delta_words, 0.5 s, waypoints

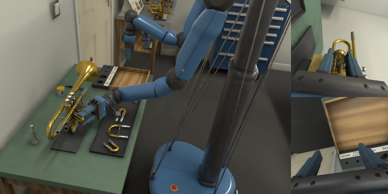R -47 684 1417, 0 100 0, -20 0 -98, 94. L -217 716 833, -58 0 -82, 0 -100 0, 33. Base. Camera 826, 4 57 82, 100 -7 0

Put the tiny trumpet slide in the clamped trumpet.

R right 0 L left 1 up 1 away 1 tipaway 0 open 14 B500500500
